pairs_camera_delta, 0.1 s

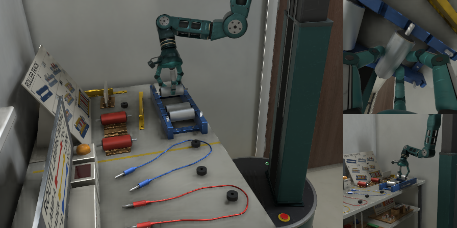R -3 -106 1333, 3 89 46, -22 -44 87, 37, tips 0 -40 153, 18 10 148, -18 10 148. Base. Camera 603, -5 -89 -46

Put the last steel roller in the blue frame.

position x=+2 y=+7 z=+4 rotation rx=+0.2 ry=+0.5 rz=-0.7 grip=-15 thumb thumb_x=+0 thumb_y=+23 thumb_z=-7 index index_x=-9 index_y=-5 index_z=-5 middle middle_x=+7 middle_y=-4 middle_z=-4 | base forward=+0 left=+0 turn_left=+0.0
